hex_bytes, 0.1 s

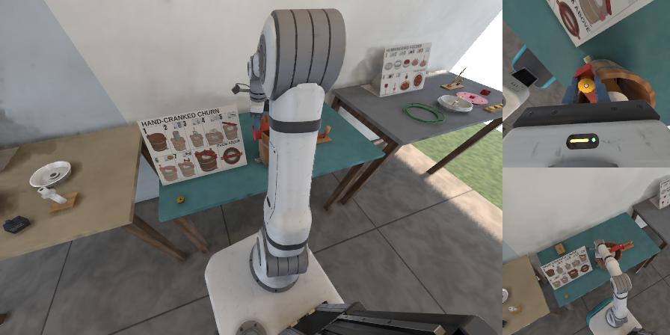R 27 441 600, 0 100 0, 15 0 99, 29. Base. Camera 1413, 0 77 64, 100 0 0

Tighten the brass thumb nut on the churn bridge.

800800800800800800FF6800800800
